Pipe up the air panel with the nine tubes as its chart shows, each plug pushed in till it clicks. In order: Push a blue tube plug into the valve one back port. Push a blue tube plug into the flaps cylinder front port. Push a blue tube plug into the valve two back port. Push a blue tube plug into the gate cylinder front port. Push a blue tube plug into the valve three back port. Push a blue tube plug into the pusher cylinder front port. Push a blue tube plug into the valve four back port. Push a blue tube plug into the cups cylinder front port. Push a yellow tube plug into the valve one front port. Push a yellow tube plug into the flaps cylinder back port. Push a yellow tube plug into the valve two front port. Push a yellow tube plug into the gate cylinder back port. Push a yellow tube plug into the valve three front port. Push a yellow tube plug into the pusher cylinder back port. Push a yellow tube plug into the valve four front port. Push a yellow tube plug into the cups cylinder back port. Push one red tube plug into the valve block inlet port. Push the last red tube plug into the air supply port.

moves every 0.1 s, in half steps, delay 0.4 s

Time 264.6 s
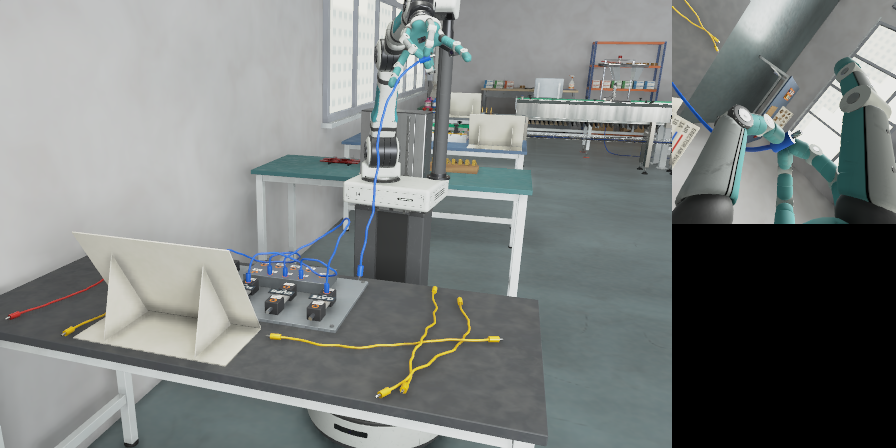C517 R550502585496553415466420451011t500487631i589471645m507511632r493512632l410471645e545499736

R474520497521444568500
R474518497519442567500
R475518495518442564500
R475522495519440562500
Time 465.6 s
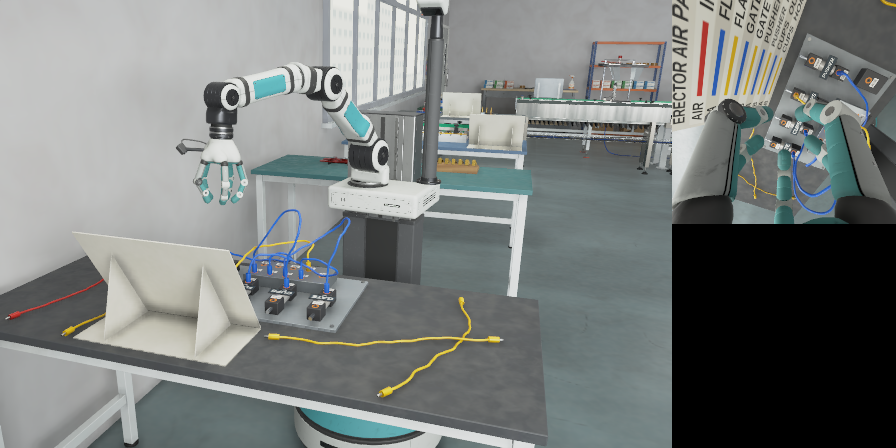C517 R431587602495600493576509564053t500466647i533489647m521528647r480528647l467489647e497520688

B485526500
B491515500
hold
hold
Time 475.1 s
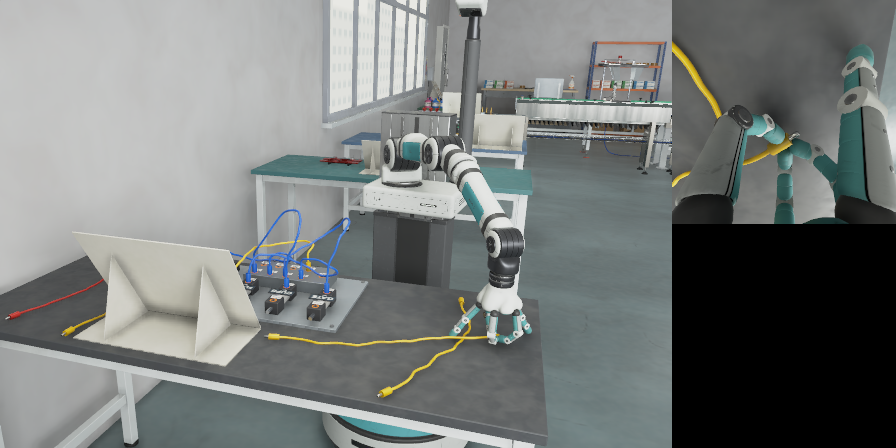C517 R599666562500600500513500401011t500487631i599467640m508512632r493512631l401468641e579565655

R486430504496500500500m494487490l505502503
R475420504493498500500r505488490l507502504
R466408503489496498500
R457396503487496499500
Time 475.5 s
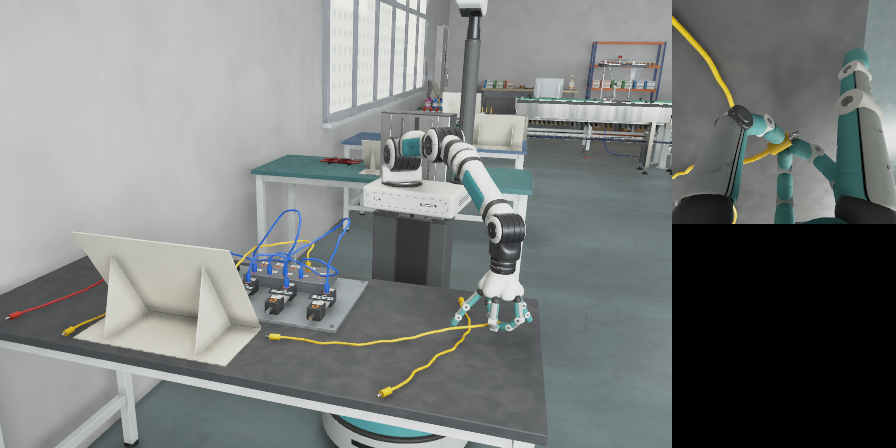C517 R599655562500600500513500401011t500487631i598468641m508512632r493511632l403468641e578558657

R454388503487496499500
R452386502487496502500
R452386502487496502500
R455386502486494501500
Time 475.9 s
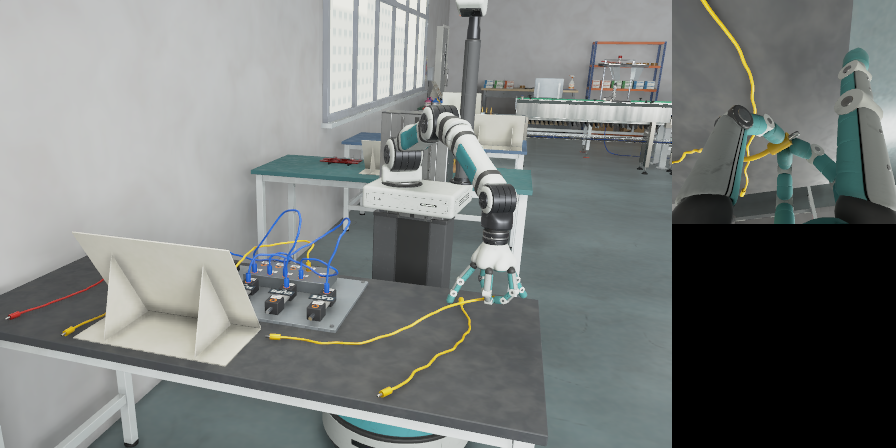C517 R592636562501600492515492401011t500487631i598468642m508512632r493511631l409470645e574541663

R453386501486492501500
R455386502485490503500
R453386501483486506500
R456384500482482508500
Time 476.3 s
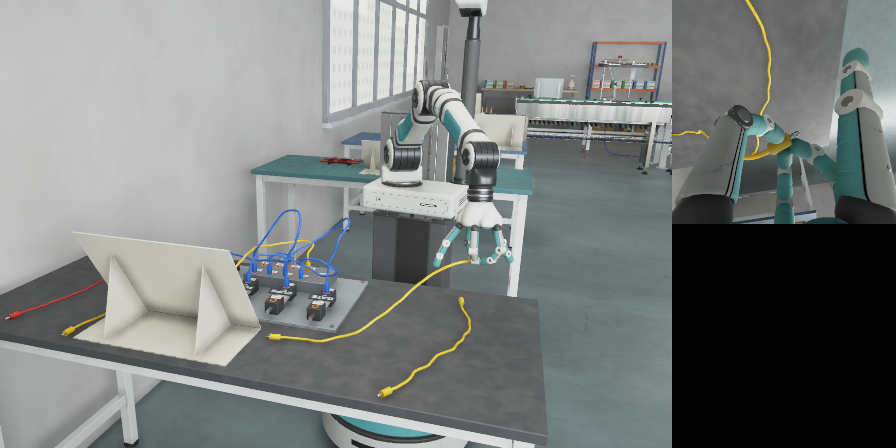C517 R582611562501598481519481404011t500487631i598468642m508512632r493511631l409470645e568525672

R456384500481480510500
R454386499479476513500
R454386499478474515500
R456386500477474516500
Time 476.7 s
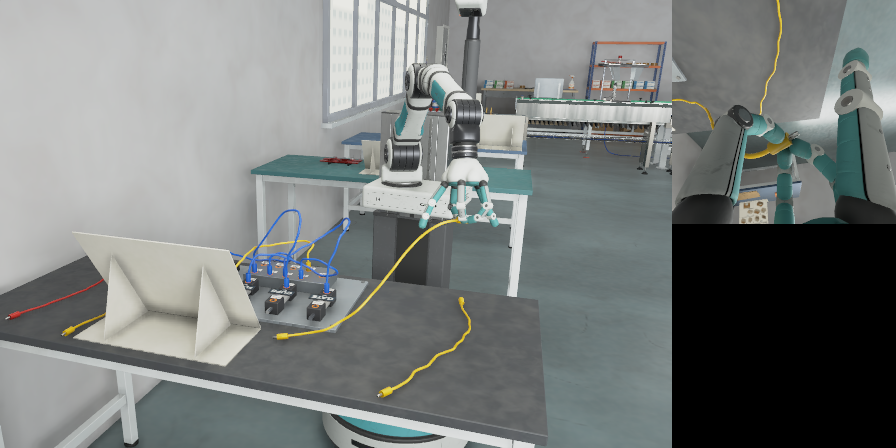C517 R572586561500595468530470409011t500487631i598468642m508512632r493511631l409470645e564515682

R456388500478476517500
R451392501479474520500
R445398503481472524500
R435414508483470529500
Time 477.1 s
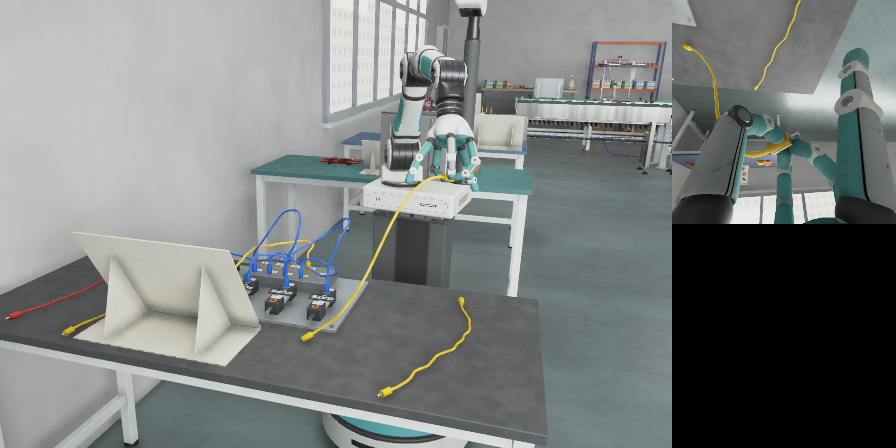C517 R563564559499589455547461421011t500487631i598468642m508512632r493511631l409470645e561509689

R426434512487468534500m495486489r504487490l501501500
R421450516492466537500
R419462520497466537500
R426474519498472536500
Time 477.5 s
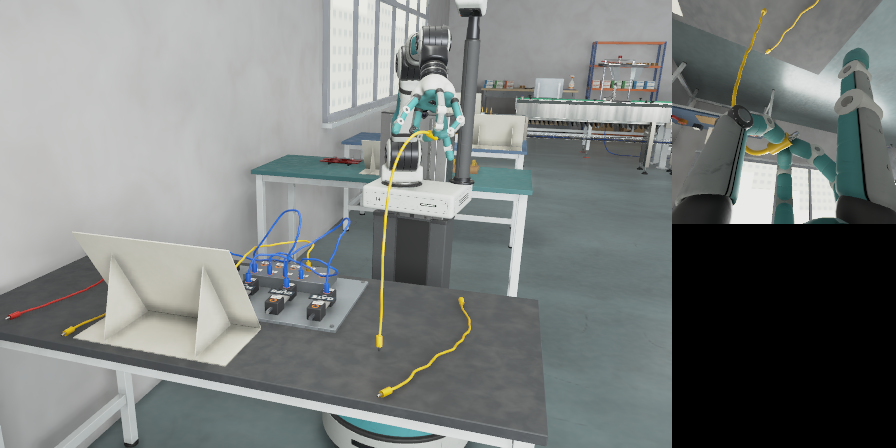C517 R550539559495580440572462442011t500487631i598468642m508512632r493511632l409470645e558504698

R440480516499478530500
R465486512499486518500
R487494506
hold
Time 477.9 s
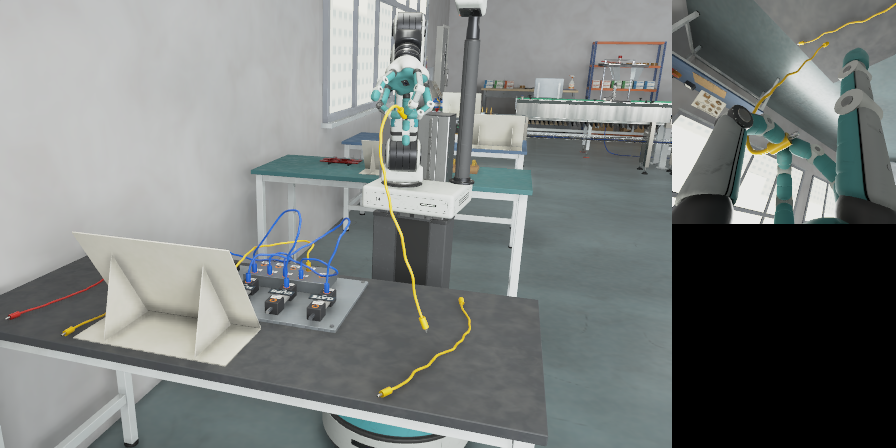C517 R534531562490576436590480462011t500487631i598468642m508512631r493511632l410471645e555502701

hold
hold
hold
hold
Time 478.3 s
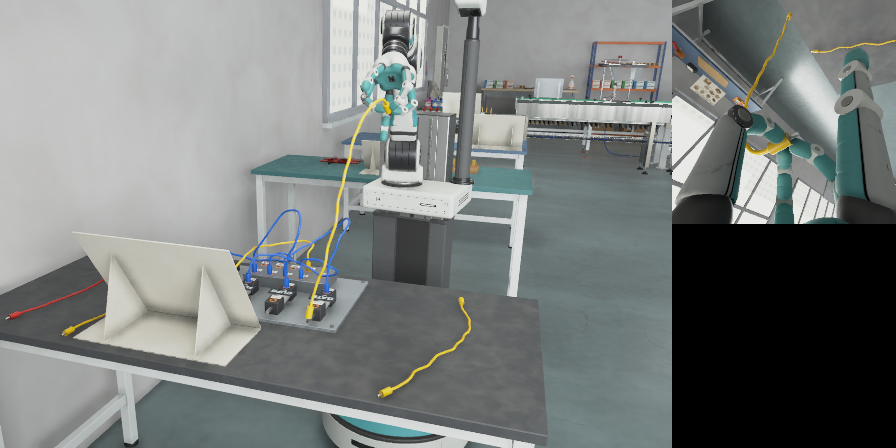C517 R528529563487574434595490470011t500487631i598468642m508512631r493511632l410471645e553501704

hold
R498520503502500501500
R495546504504500500500
R495558504505500499500
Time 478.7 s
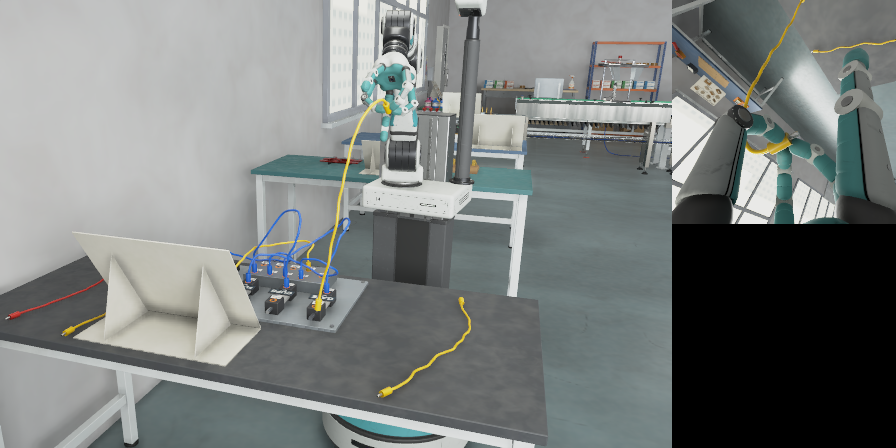C517 R528529563487574434595490469011t500487631i598468642m508511631r493511632l410471645e553501703

R496560507505500499500
R497562512505500499500
R499564518508500498500
R504568525513500498500
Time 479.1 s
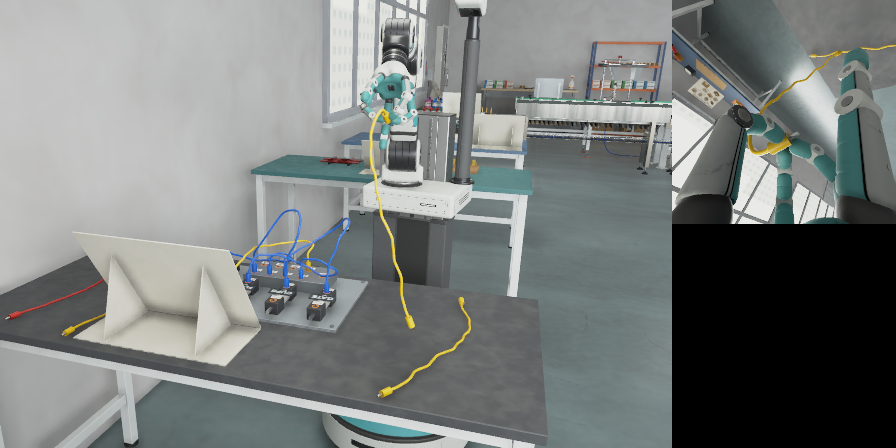C517 R528538563487576437595490469011t500487631i598468642m508511631r493511632l410471645e553501703

R509570533515500497500
R512570539518500497500
R512570544519500495500t500513490m496486490r504487490l501500500
R512572544519500495500
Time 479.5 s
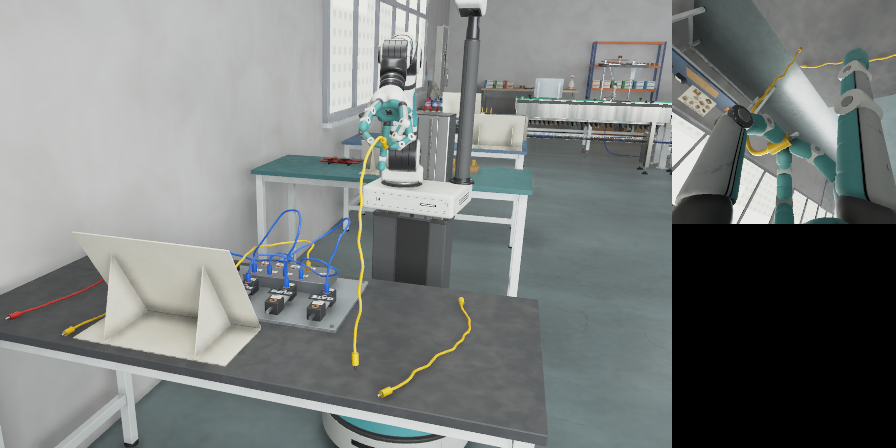C517 R528551566488580441595491469011t500487631i598468642m508511631r493511632l410471645e553501704

R512574546519500495500
R514574548521500496500
R515574550518500497500
R515576553518500497500
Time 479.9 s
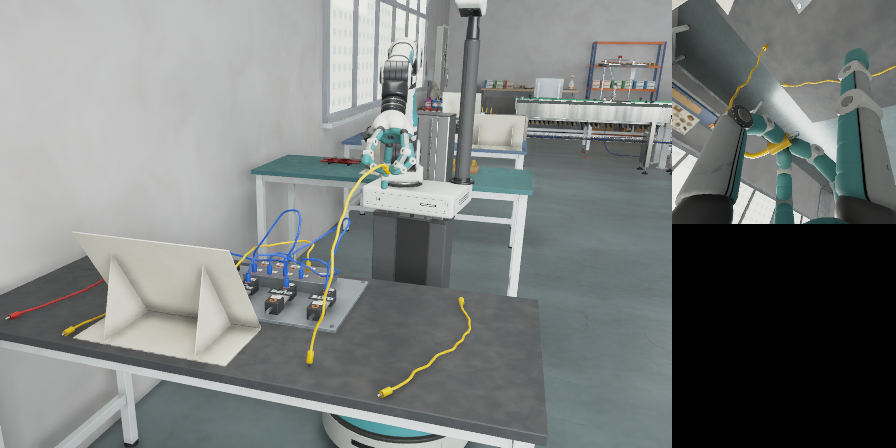C517 R531570575491588454594493467011t500487631i598468642m508511632r493511632l411471645e553501704

R515578557518500497500
R518580561518500497500
R519580562516500496500
R520582565516500496500
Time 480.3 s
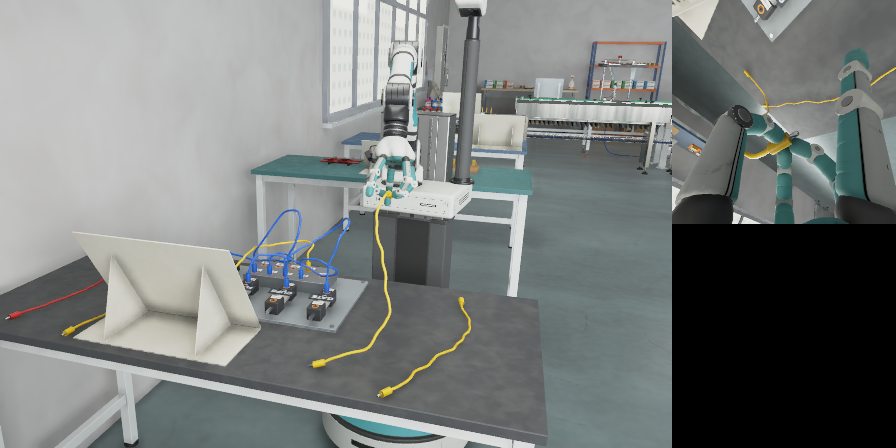C517 R535587586494594467594495466011t500487632i598468642m508511631r493511632l411471645e554501704

R521584568515500497500
R521582568515500497500
R519582567515500497500
R519582567515500497500
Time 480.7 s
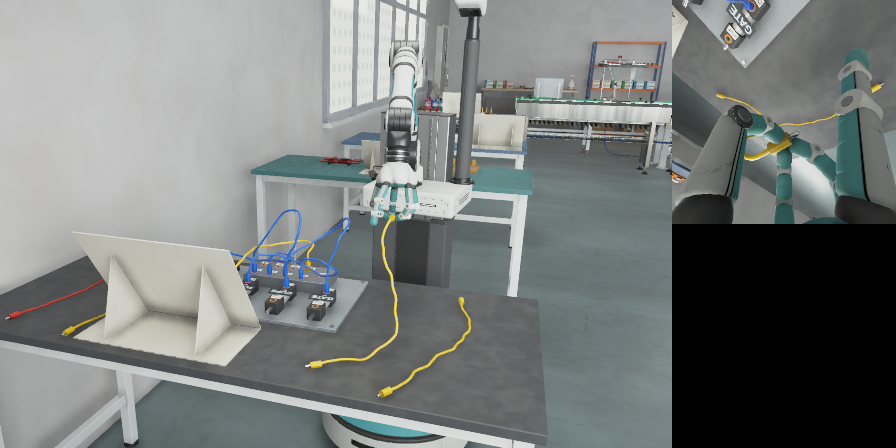C517 R539606600496598479594496466011t500487632i598468642m508511632r493511632l411471645e554501704

R519582567514500496500
R520578565511500497500
R519574562511500497500
R518570561508500498500
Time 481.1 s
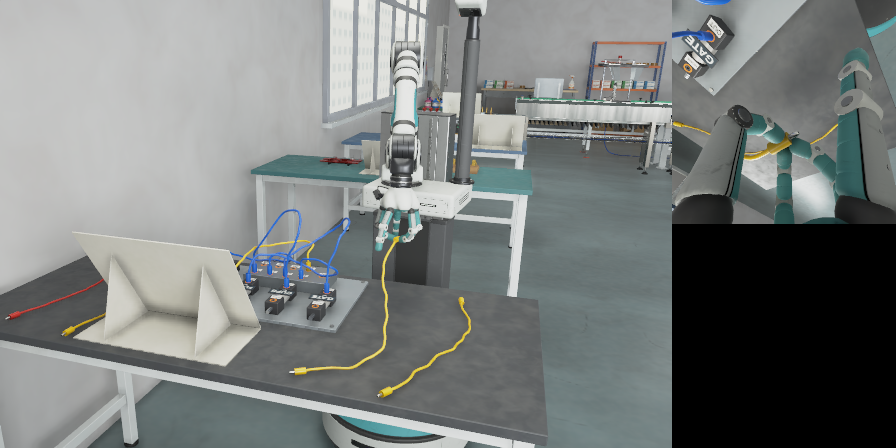C517 R544625614498600491594499466011t500487632i598468642m508511632r493511632l411471645e555502702

R517566558
R516562556503500499500r503487490
R515558553
R515556553
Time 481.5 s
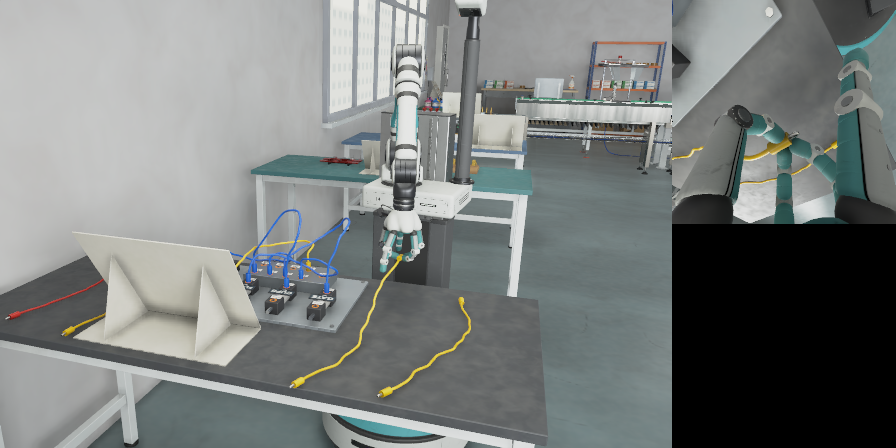C517 R548642628500600499594500466011t500487632i598468642m508511632r493511632l411471645e555504697

R516554551
R513550542
R507546532
R504536521
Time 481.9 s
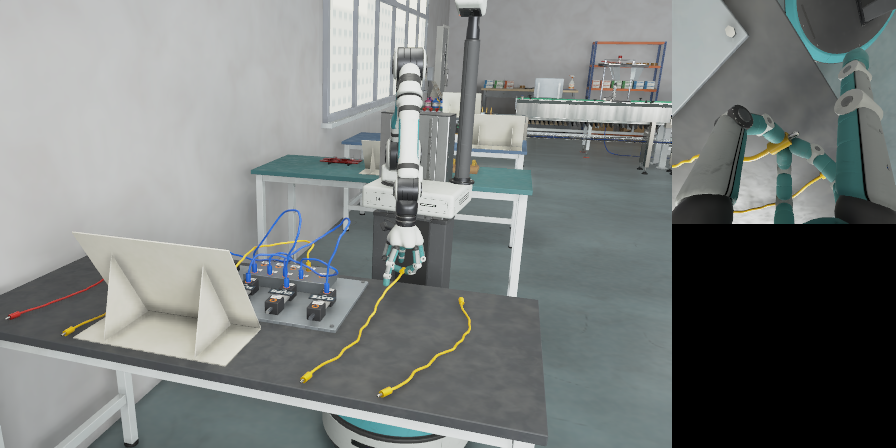C517 R552656640500600500594500466011t500487632i598468642m508511632r492511631l411471645e556507693

R503526511
R501514505
hold
hold
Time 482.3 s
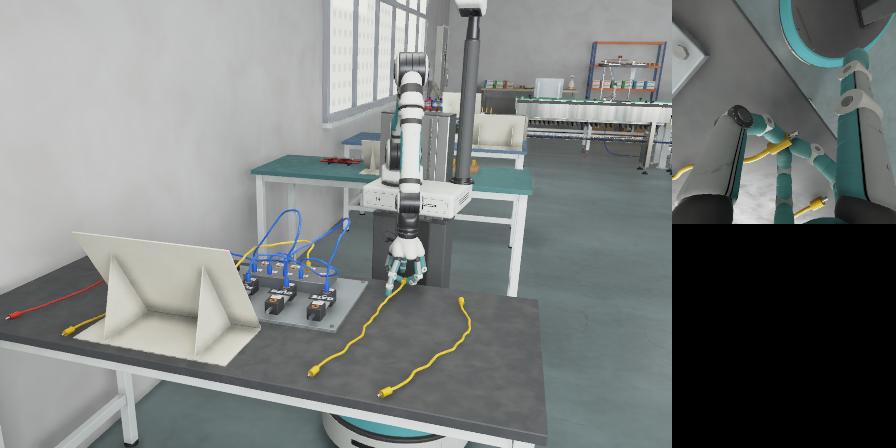C517 R554666647500600500594500466011t500487632i598468642m508511632r492511631l411471645e556510688

hold
Rt500507495i501500499m498493495r502493495l501500501
Rt500499500i501500500m500499500r500499500l499500500
Rm500501500r500501500l501500500
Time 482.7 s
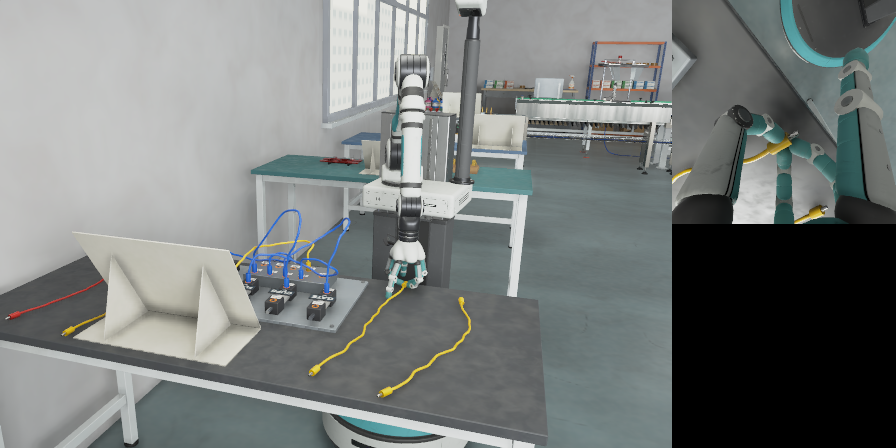C517 R554668647499600499594500465011t500487632i598468642m508511632r492511631l409471644e557511687

Rm501501500r499501500l501500500
Rt500500499
Rt500499499m501501499r499501499l499500500
Rt500495500i502499499m504504500r496504500l496499499
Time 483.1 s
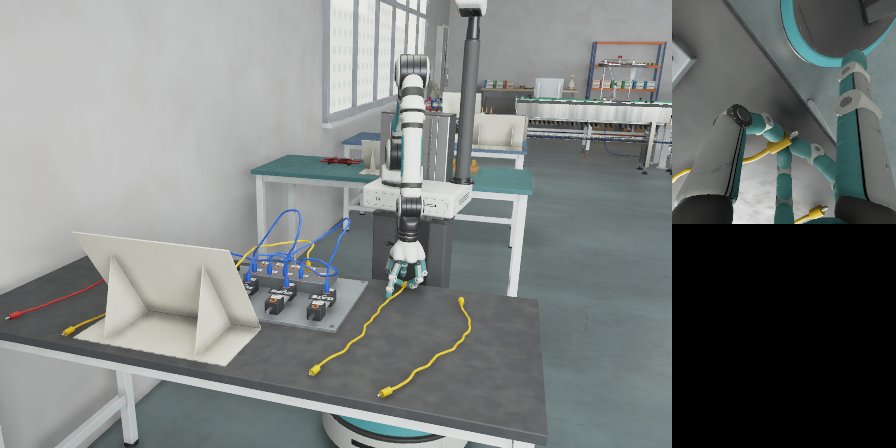C517 R555668647499600499594500466013t500484633i597469642m509512632r492512632l409470643e557511687

Rt500493499i508497494m505506500r495506500l487496493
Rt500495500i509497493m503504501r496504501l486495492
Ri510497491l485495490
Rt500500501i508498493l488496490
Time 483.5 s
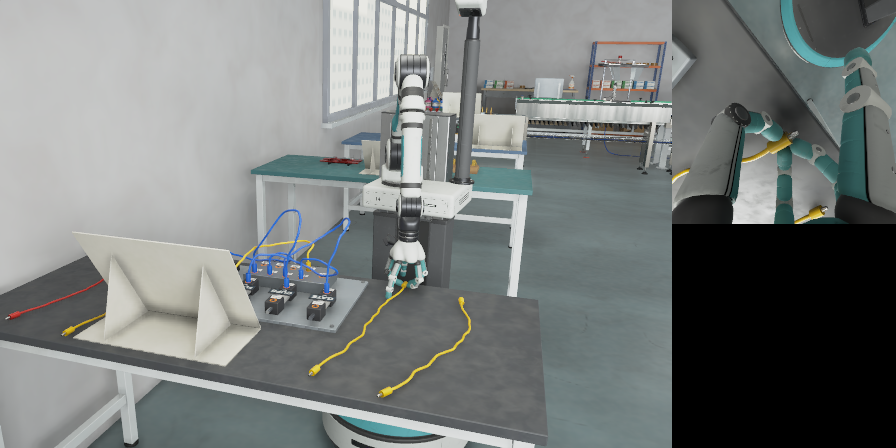C517 R555668647499600499594500466018t500483632i599468641m510514631r491514631l408470643e557511687

Ri506498495l493498494
hold
hold
hold
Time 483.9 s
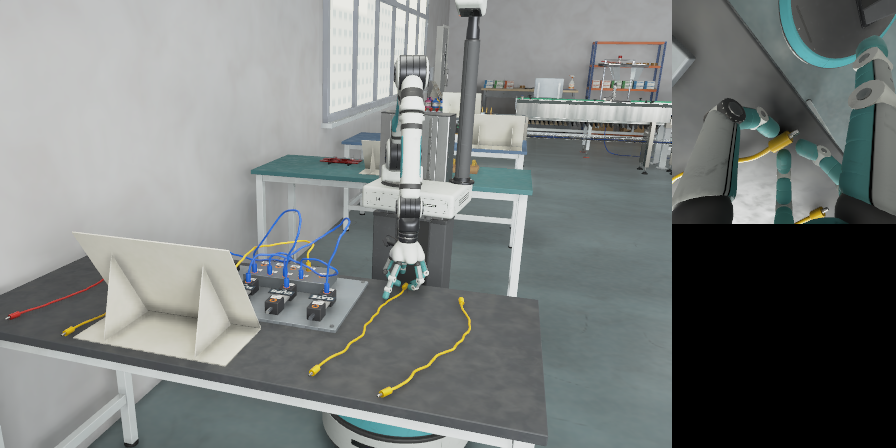C517 R554668647500600500594500466028t500478632i609465632m513518632r487517632l391465632e556512686

hold
hold
R499500502
Ri500500499
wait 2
R499470502
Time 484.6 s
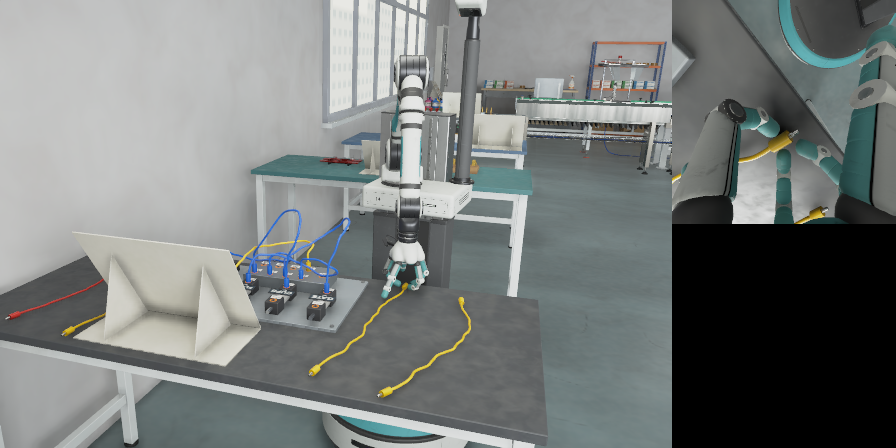C517 R554668647500600500594500466028t500478633i612464630m513518632r487517632l387464629e556512686

R498444499500504500500i502499498
R495432488503518499500i502499498
R490432473508534498500
R483442453513554498500i504499496
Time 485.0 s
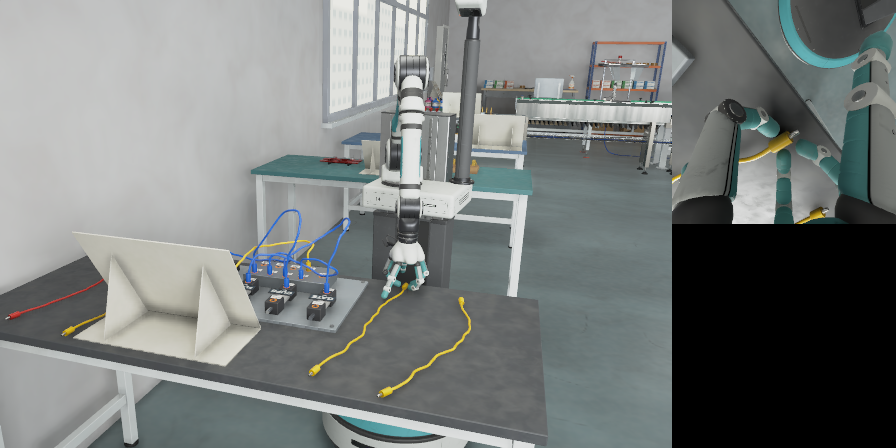C517 R554668647500600500594500466028t500478633i609465633m513518632r487517632l387464629e556512686

R480454440516568500500
R478460434518576501500
R477460433519578504500
R475460432519578507500
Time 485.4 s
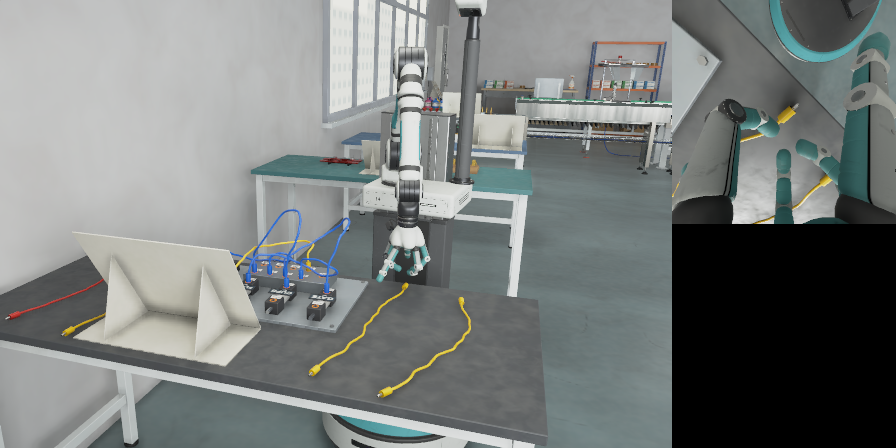C517 R552652641502600505582502443028t500478633i608465633m513518632r487517632l387464629e556506695

R477458433520578509500
R477458433521578512500
R477460436521574512500
R480468447519562511500
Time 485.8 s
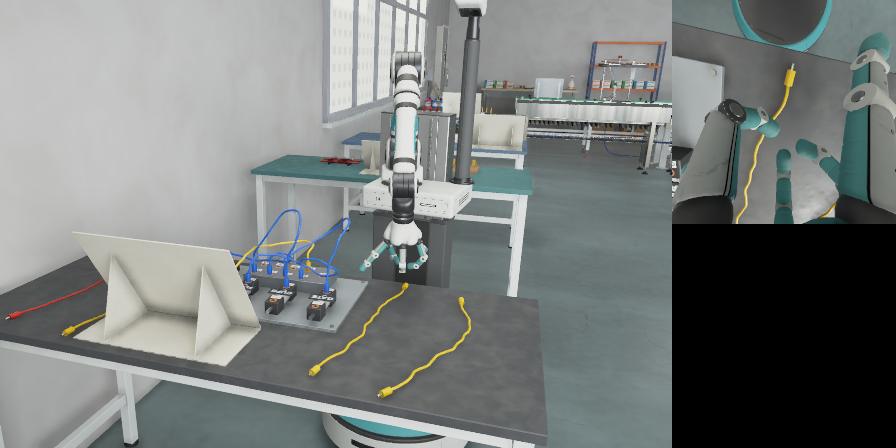C517 R548643626506598518536514408028t500478633i609465633m513518632r487517632l387464629e553511688

R485476461515546511500
R492486482508524507500
R498494496
hold
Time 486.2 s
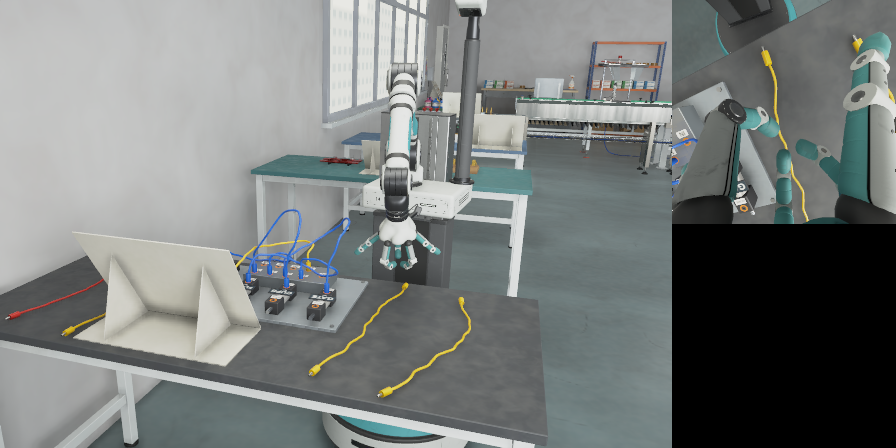C517 R543635612510595529482530407028t500478633i609465633m513518632r487517632l387464629e550519678

hold
Rt500497503i503499498m501502503r498503503l501500502
Rt500483512i496501503m510514512r490514512l508502507
Rt500462516i487504509m524534517r476534517l517505512
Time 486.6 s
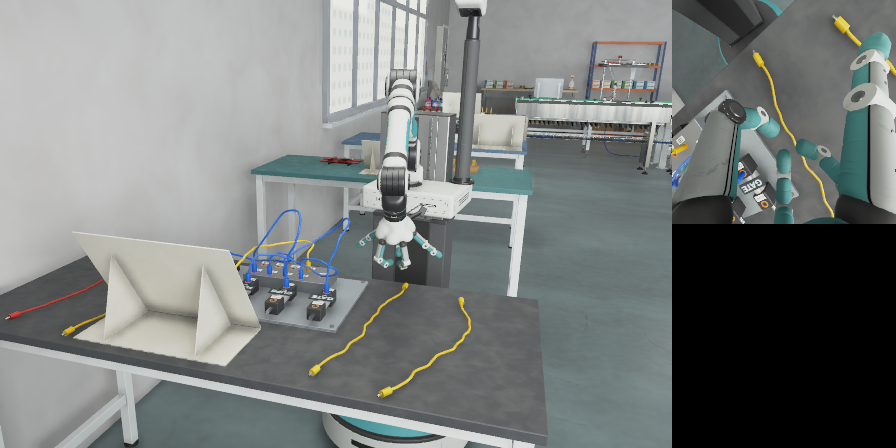C517 R542633609510594531471533410028t500478633i609465633m513518632r487517632l387464629e549521676

Rt500442511i479507513m531543512r469543512l523507515
Rt500451503i481506511m528539503r472539503l518506510
Rt500469497i488504506m519526497r481526497l509503504
Rl502501500
Rl498500497
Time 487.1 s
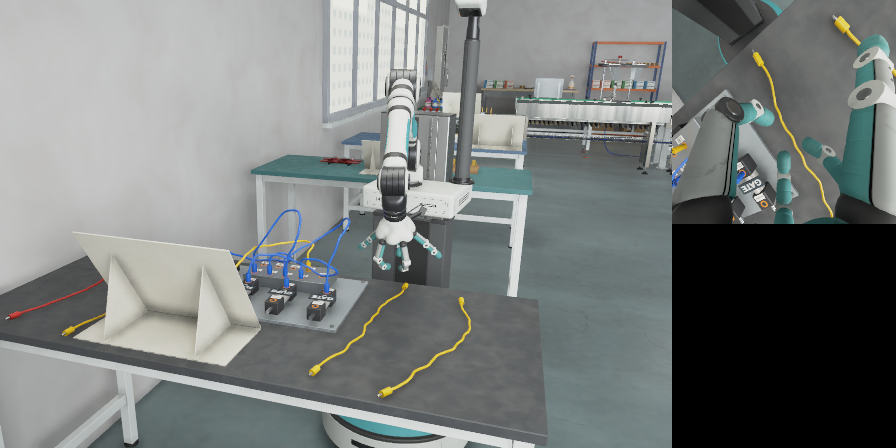C517 R542634609510594531471533410081t500451648i602467638m528539648r472539648l399467639e549521676

Rl497499497
R499480502t500507500i496501500m499498500r502498500l501500497
R499450502t500510500i493502500m496495500r504495500l504501498
R498416503496502500500t500512500i491503500m495492500r505492500l508502499
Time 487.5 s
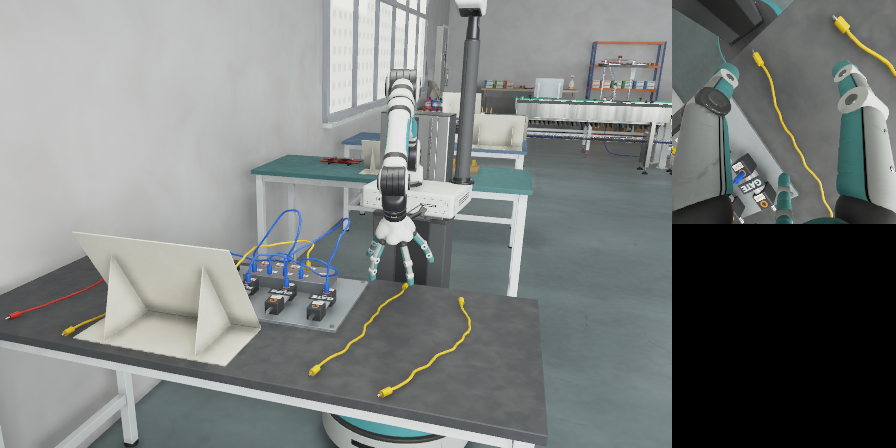C517 R542634609510594531471533410158t500410647i586472647m552572647r448572647l418473650e549521676

R500386504490502501500t500509499i490503499m494492499r506492499l509503499
R499370506485500503500t500507499i490503499m494492499r506492499l510503499
R500368504479500504500t500505500i490503500m494492500r506492500l510503500
R496382507480504502500t500504500i490503500m494492500r506492500l510503500
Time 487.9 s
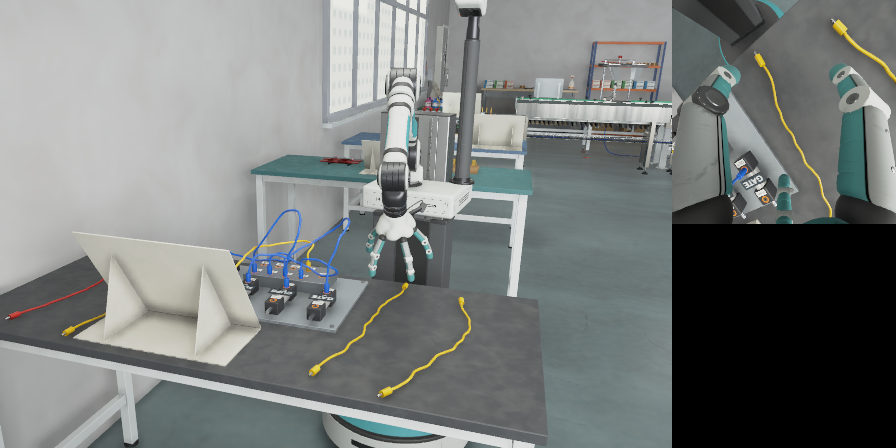C517 R542626609510595531471532410151t500418647i580474647m550568647r451568647l420474647e550517680

R489402510483510502500t500505500i489504500m494491500r506491500l510504500
R472436516491524499500t500506500i489504500m494491500r507491500l511504500
R453476526500542496500t500507500i489504500m493491500r507491500l511504500
R453518526507542492500t500508500i489503500m493491500r507491500l511504500
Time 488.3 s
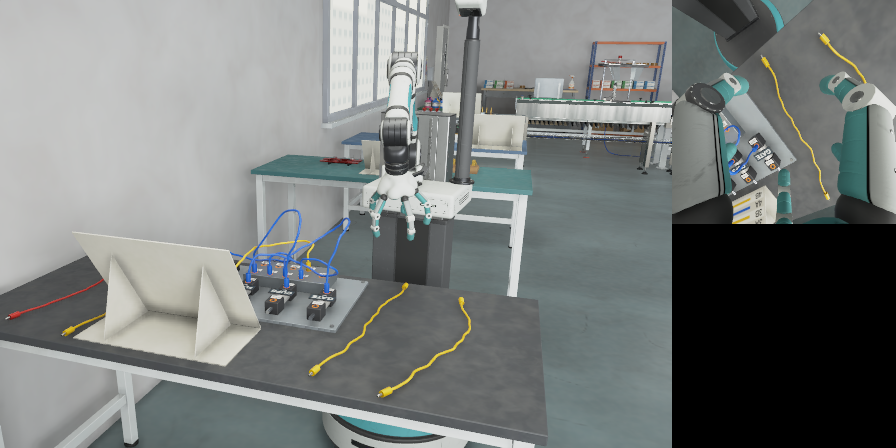C517 R542602609508598520470521407131t500427646i570477646m543559647r457559647l431477646e552508692

R470554515513526494500t500508500i489503500m493491500r507490500l511504500
R487588506519508495500t500509500i489504500m493490500r507490500l511504500
R496614502522500494500t500509500i489504500m493490500r507490500l511503500
R499624502517498494500t500509500i489504500m493490500r507490500l511503500
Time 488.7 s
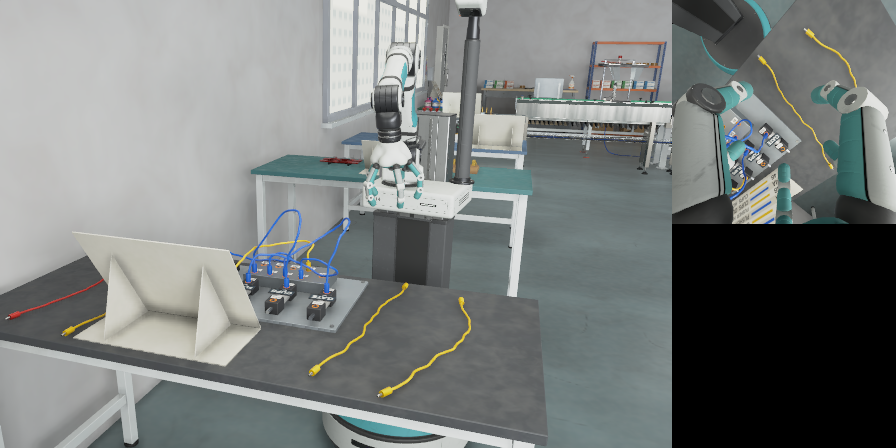C517 R535589613513599511449516415106t500435647i555482646m535548647r466547647l445482646e550502702

R499626502509498496500t500510500i489504500m493490500r507490500l511503500
R500610504503500499500t500510500i489503500m493490500r507491500l511504500
R500586504t500511500i489503500m493490500r507491500l511504500
R501552503t500511500i489503500m493491500r507490500l512504500
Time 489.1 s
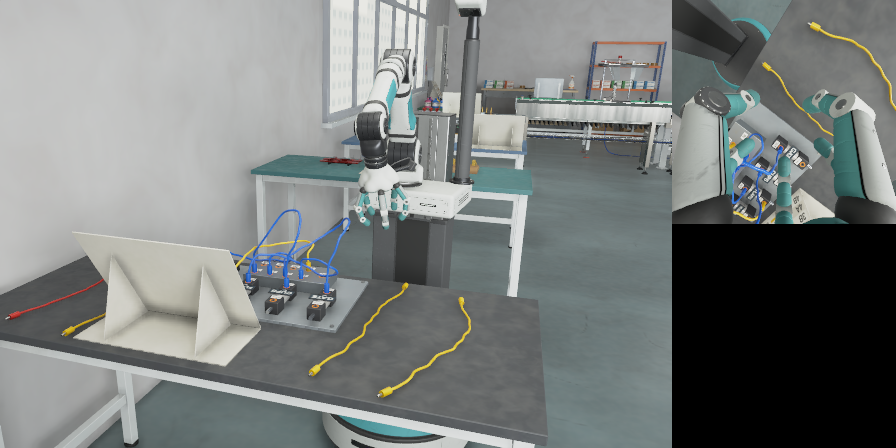C517 R533610614518595524445530422080t500446647i542486647m526536647r474536647l457486647e545512688

R501520503t500511500i489504500m493491500r507490500l512504500
Rt500511500i488504500m493490500r507490500l512504500
Rt500511500i488504500m493490499r507490499l512504500
R498498503t500511500i492503500m496494499r504494499l506502500
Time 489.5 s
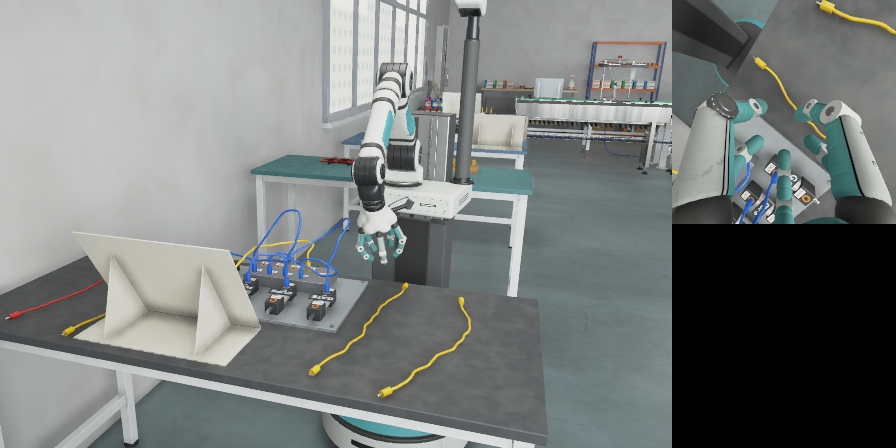C517 R533632614519594527445533423053t500459647i530490647m518525647r482525647l470491647e543519680

Rt500511500i494502499m496495499r504495499l506502499
Rt500511500i496501499m497496500r502497500l504501499
Rt500505500i497501499m499498500r501498500l503501499
Rt500505497i490503495m494492495r506492495l510503495
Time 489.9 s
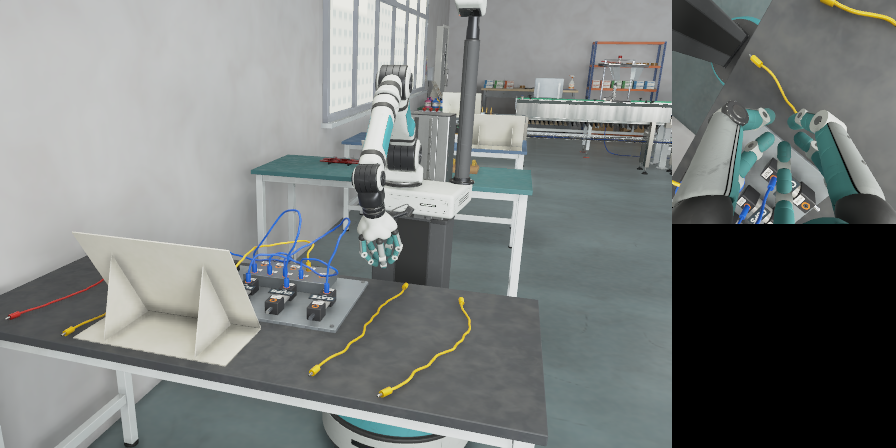C517 R533634614519595526445533423026t500473647i517495647m510514647r490514647l484495647e543519680

Rt500500499i500500501m499499500r500499500l501500500
Rt500504501i501500501
Rt500504499i496502497m496495497r504495497l505502497
Rt500511494i484506489m489485489r511486489l516506490
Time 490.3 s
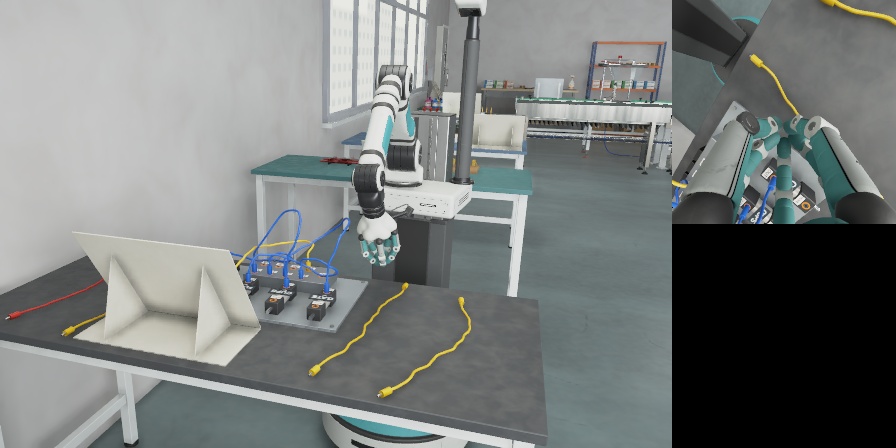C517 R533634614519595526445533423012t500483647i512496646m508511647r492510647l488496646e543519680

Rt500501500i501500501m501500500r500501500l499500501
Rt500502499i499501499m498498498r502498498l501501499
Rm499498498r501498498
Rt500501500i503500500m501501500r499501500l497500500
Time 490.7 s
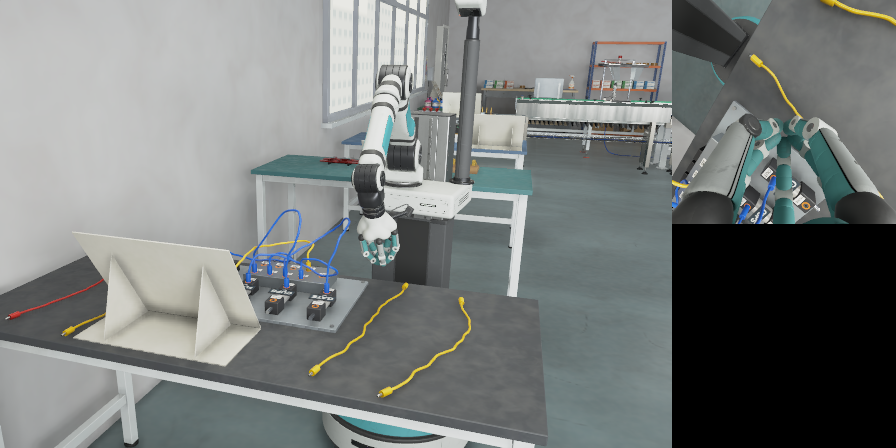C517 R533634614519595526445533423007t500487646i509496645m506509646r494509646l491496645e543519680

R503516506t500501501i502500502m501501501r499501501l497500502
R507546511
R512574516i500500501l500500501
R515588518
R515586518
